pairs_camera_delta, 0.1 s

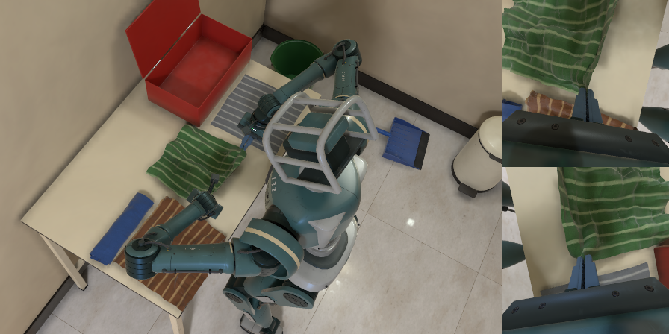R -23 -75 1963, -40 60 69, -84 -54 -1, 3. L -151 122 1851, -7 7 99, 83 56 2, 2. Base. Camera 1758, 7 -47 -88

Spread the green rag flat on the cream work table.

R: position x=+20 y=+16 z=+9 rotation rx=+1.8 ry=+0.1 rz=+0.1 grip=+3 | L: position x=+20 y=+17 z=+10 rotation rx=-0.4 ry=-1.4 rz=+0.8 grip=-2 | base forward=+0 left=+0 turn_left=+0.0
